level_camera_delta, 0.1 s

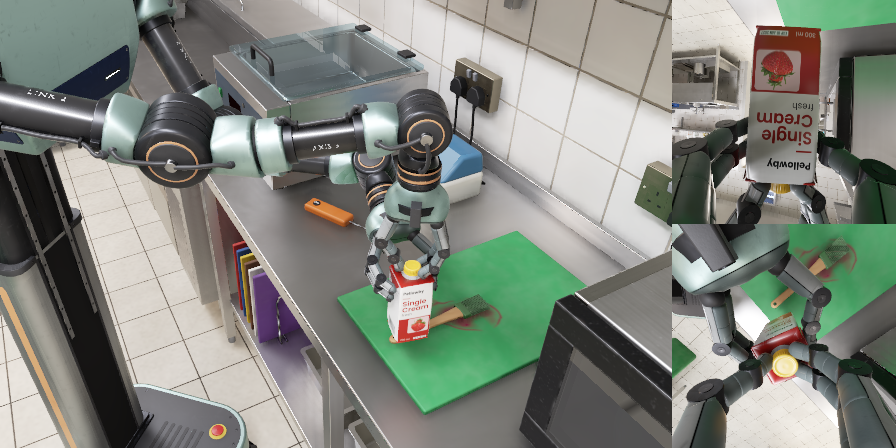R 109 596 698, 1 100 0, 99 -1 -15, 16, tips 0 -18 145, 12 13 146, -12 17 147. L 110 640 699, 20 34 -92, 98 1 21, 49, tips 0 32 145, 12 -34 147, -12 -34 147. Camera 1706, -1 60 80, 100 1 0

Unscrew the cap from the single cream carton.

R499500500500446501485t500524488i500484493m500479491 L500500500500500500485t500476493i500522495m500522494
